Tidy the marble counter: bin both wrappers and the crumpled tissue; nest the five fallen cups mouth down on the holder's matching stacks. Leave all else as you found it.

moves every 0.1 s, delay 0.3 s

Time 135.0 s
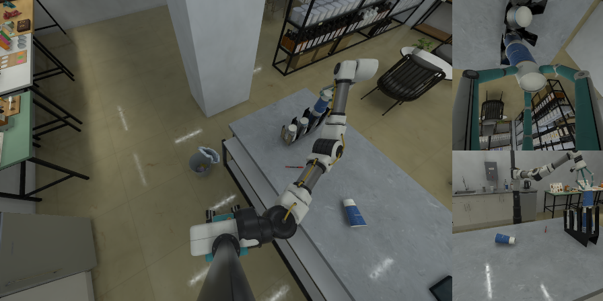C564 R655671431516589543465464587049t500472699i527517699m472517699e609650326 E491563

Ri486496497
Rm514496497
hold
hold
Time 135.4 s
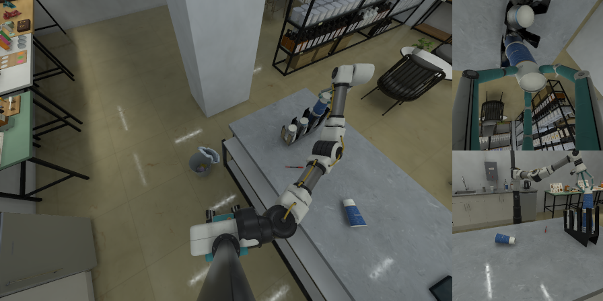C564 R657676432516589543465464587049t500472699i527517699m472517699e610653325 E491563

Ri485496497m515495497
R498498496
R497498495m515496497
hold
Rt500503500
hold
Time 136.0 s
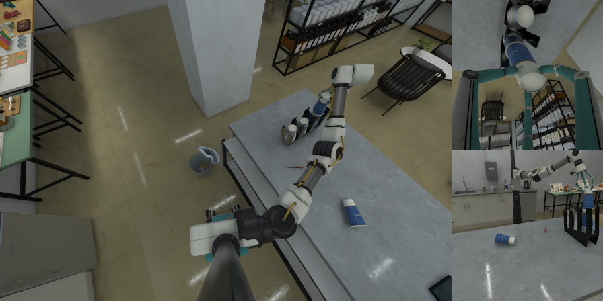C564 R657676432516589543465464587049t500472699i527517699m472517699e610653325 E491563

hold
R498498497
R499501497t500503499
R501512499
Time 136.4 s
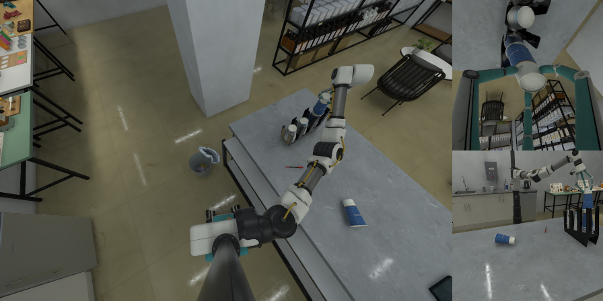C564 R656676431516589543465464587049t500471699i527517699m472517699e611653324 E491563

R504525502
R507536504
R508540505
R507538503
